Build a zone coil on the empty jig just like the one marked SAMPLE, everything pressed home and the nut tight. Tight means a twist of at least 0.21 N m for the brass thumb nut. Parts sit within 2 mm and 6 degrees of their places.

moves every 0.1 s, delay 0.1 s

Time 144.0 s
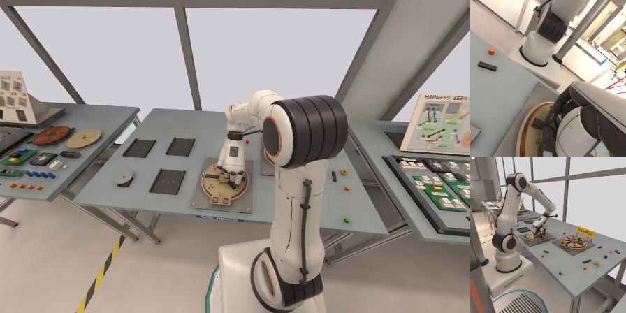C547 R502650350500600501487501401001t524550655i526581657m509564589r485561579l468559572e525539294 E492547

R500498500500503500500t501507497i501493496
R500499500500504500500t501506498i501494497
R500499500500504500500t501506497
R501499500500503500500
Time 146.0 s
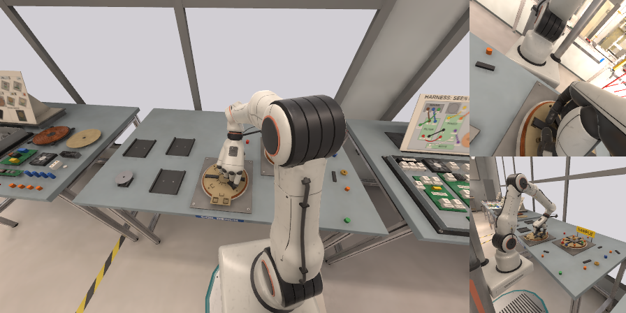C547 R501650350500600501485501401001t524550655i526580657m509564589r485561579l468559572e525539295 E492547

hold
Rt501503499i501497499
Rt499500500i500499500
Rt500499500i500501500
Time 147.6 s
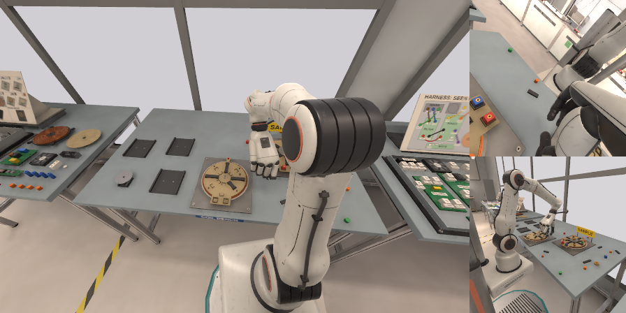C547 R538638352498600502530502405013t524542655i525591657m509562605r486558593l470556584e532535286 E492547

R561494503500480497500
R562496503499479497500
R561498503500479498500l501500500
R562501503500479498500
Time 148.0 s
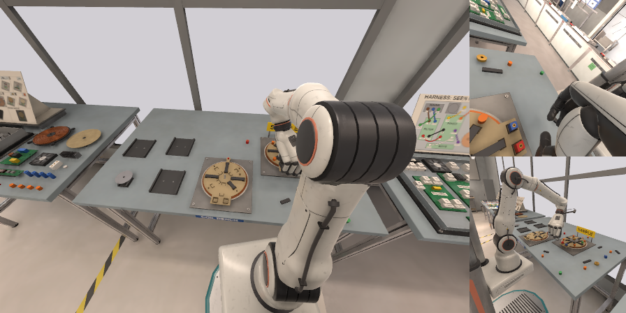C547 R564636354498600501557502418013t524542655i525591657m509562605r486557594l469555585e535534282 E492547

R561503502500479497500
R561508503500479497500
R560512503501479498500
R559516503501479498500
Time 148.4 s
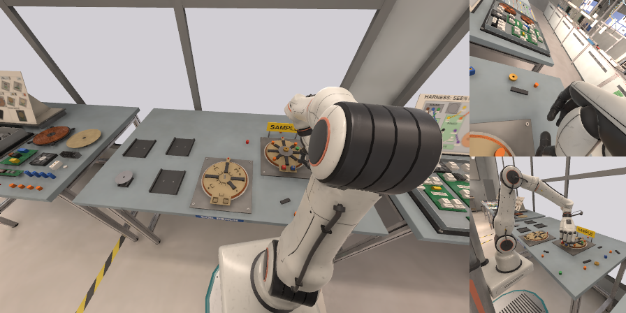C547 R591640356498600500580502440013t524542655i525591657m509562605r486557594l470555585e539534280 E492547

R557518502501480498500
R555520503501481498500
R550521502501483498500
R536516501501487497500
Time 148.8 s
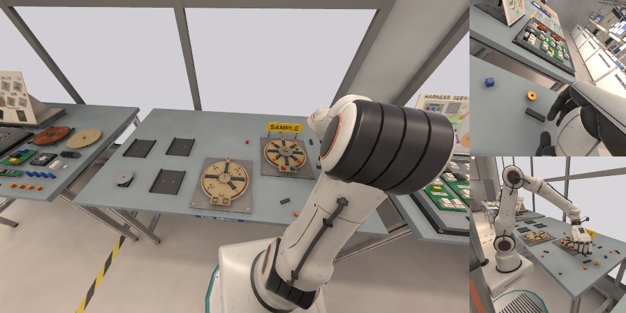C547 R614648357498600500594502465013t524542655i525591657m509562605r486557594l470555585e544535282 E492547

R522511501502492497500
R510505501
R503501500501499498500
hold
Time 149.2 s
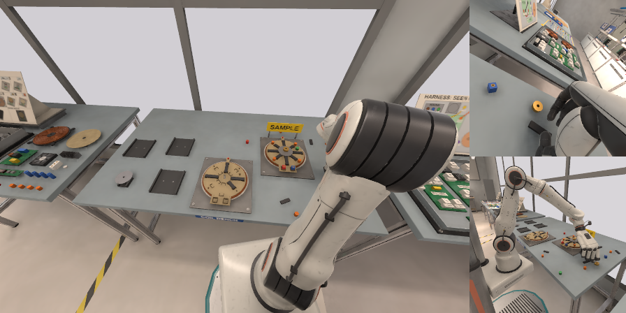C547 R620651358500600501596501472013t524542655i525591657m509562605r486557594l470555585e545535283 E492547

hold
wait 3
R499500499
hold
hold
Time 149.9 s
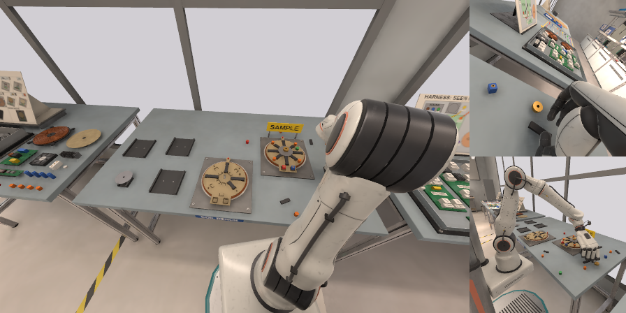C547 R620651358500600501596500472013t524542655i525591657m509562605r486557594l470555585e545535283 E492547

hold
R499506500500501500500
R499512501
R500514501
R500511500
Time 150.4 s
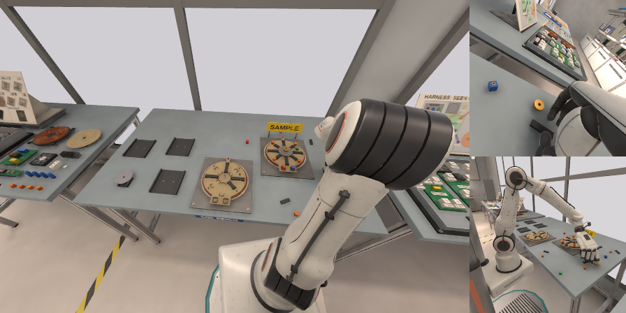C547 R620655358500600501596500471013t524542655i525591657m509562605r486557594l470555585e546536285 E492547

R500508499500501500500
R500504499
R499501500500500500500
R499501499
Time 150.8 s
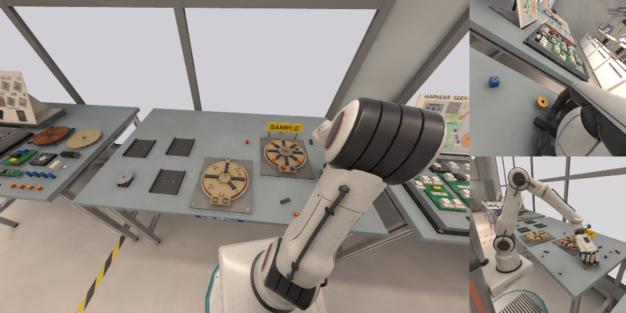C547 R620658358500600501596500471013t524542655i525590656m509562605r486557594l470555585e547537287 E492547

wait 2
R499500499t500505500i500496501
hold
R500500500i500495500
R500500500t500503499i500495500
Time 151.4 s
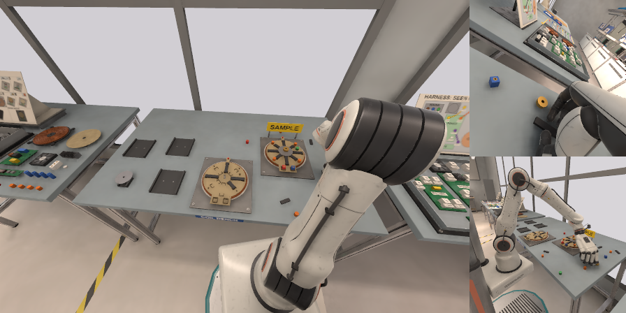C547 R620658358500600501596500471007t524546655i525587657m509562605r486557594l470555585e547537287 E492547

Ri500495500
Rt500503499i500495500
Rt500503500i500495500
Rt500499500i500499500
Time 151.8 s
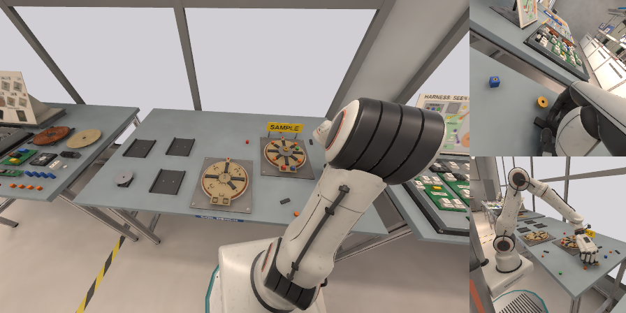C547 R620658358500600501596500471002t524549654i526582657m509562605r486557594l470555585e547537287 E492547

Rt501503498i501497498m500500498r500500498l500500498
R499500499t501508496i501493496m500499495r500500496l501500496
Rt502511495i502490494r500500496
R500497500t501510496m500500495r500500496l501501496
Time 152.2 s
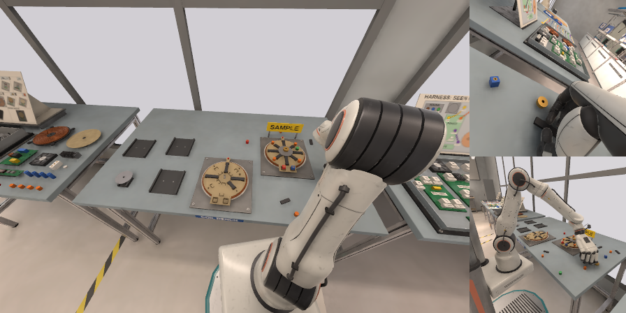C547 R620658358500600500596500471000t524550654i526581656m509561602r486557591l470555582e547537286 E492547

R499494500t501511496i502489495m500500495r500500496l501501496
R492489499m500500496r500501496
R481483497m500500496r500501496l500501497
R465476494500499500500t501512495m500500496r500501496l500501497
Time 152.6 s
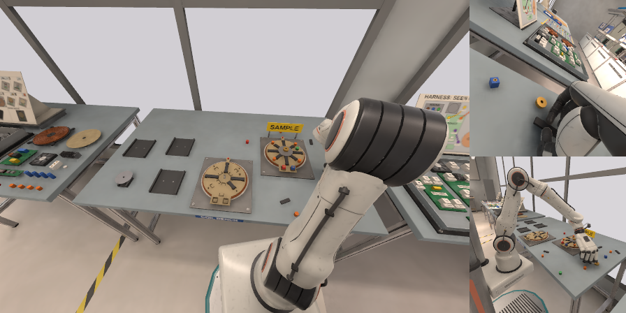C547 R618655358500600501596500471000t524550654i526580657m509561596r486557586l470557577e544535283 E492547

R452472492500498501500i502489494m500500496r500501496l500501497
R445472491500497501500m500501496r500501497l500501497
R443475490
R441478490499498501500m500502498r499502498l500501498
